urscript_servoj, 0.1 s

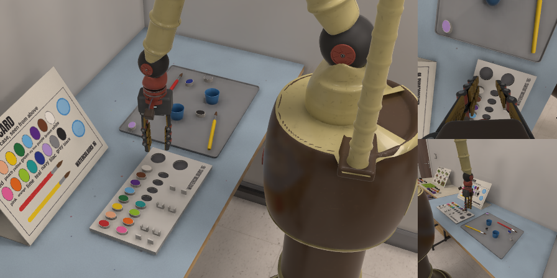R joints 7 29 45 90 3 16 72, 522 -55 86, 0 1 -100, -99 -14 -1, 42. Torso joints 385. Base. Camera 64 1256 1284, 17 -74 -65, -97 -23 1
servoj([0.1220, 0.5047, 0.7910, 1.5666, 0.0516, 0.2713, 1.2537])
rq_move(173)
set_torso([0.385])
set_base([0.000, 0.000, 0.0000])

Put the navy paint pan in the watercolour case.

servoj([0.2473, 0.5326, 0.7722, 1.5294, 0.0051, 0.3043, 1.0161])
set_base([0.000, 0.000, -0.0001])
